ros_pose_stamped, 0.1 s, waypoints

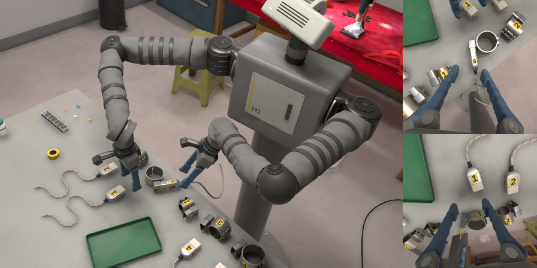R 424 -311 865, -10 2 -99, -30 -95 2, 63. L 295 -178 864, 28 -35 -90, -81 -58 -3, 58. Camera 1060 340 1956, -62 -38 -69, -59 80 8
right_pose: {position: {x: 0.4244, y: -0.3111, z: 0.8650}, orientation: {x: -0.987, y: 0.154, z: 0.051, w: 0.000}}
right_gripper: {position: 0.0627}
left_pose: {position: {x: 0.2950, y: -0.1778, z: 0.8643}, orientation: {x: 0.864, y: -0.449, z: 0.209, w: 0.092}}
left_gripper: {position: 0.0576}

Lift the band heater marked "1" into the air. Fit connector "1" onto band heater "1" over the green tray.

right_pose: {position: {x: 0.4738, y: -0.3481, z: 0.8639}, orientation: {x: -0.995, y: 0.060, z: 0.076, w: 0.001}}
right_gripper: {position: 0.0634}
left_pose: {position: {x: 0.3096, y: -0.1588, z: 0.8672}, orientation: {x: 0.796, y: -0.567, z: 0.180, w: 0.112}}
